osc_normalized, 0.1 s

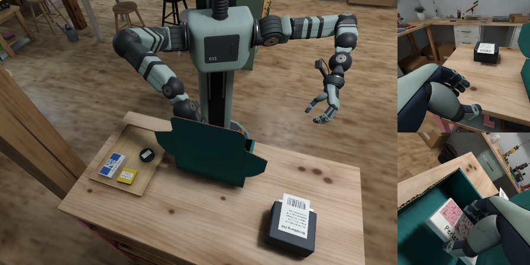R 547 -67 76, 0 -1 -100, 40 92 -1, 51, tips 13 7 104, 17 71 105, 3 71 105, -10 71 102. L 485 278 144, 18 -69 -70, -97 -26 0, 34, tips 12 -16 105, 18 -62 105, 4 -63 105, -10 -63 102. Base. Camera 1031 -116 773, -63 -1 -78, 6 100 -5

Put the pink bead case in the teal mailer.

[0.008, -0.004, -0.084, 0.000, 0.000, 0.000, 0.10, 0.000, 0.000, 0.000, 0.000, 0.000, 0.000, 0.000, 0.000, 0.000, 0.000, 0.000, 0.000, 0.000, 0.000, 0.000, 0.000, 0.000, 0.000, 0.16, 0.000, 0.000, 0.000, 0.000, 0.000, 0.000, 0.000, 0.000, 0.000, 0.000, 0.000, 0.000, 0.000, 0.000, 0.000]
